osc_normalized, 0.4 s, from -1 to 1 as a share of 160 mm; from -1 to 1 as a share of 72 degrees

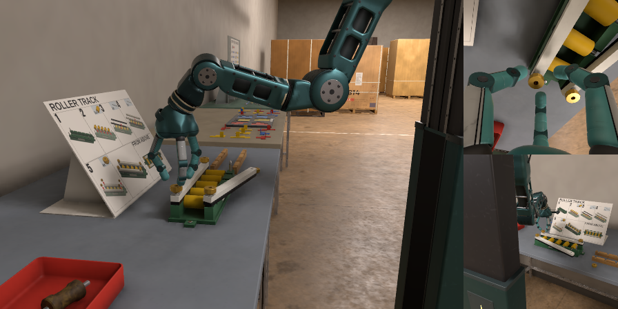R 523 80 101, 0 -1 -100, -99 14 0, 44, tips 0 -31 152, 26 15 153, -26 15 152. Base. Camera 346 901 349, 7 -97 -23, -100 -7 0

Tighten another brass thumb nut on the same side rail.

[0.004, 0.075, -0.097, -0.001, 0.001, 0.087, 0.40, 0.000, 0.000, 0.000, 0.000, 0.000, 0.000, 0.000, 0.000, 0.000, 0.000, 0.000, 0.000]
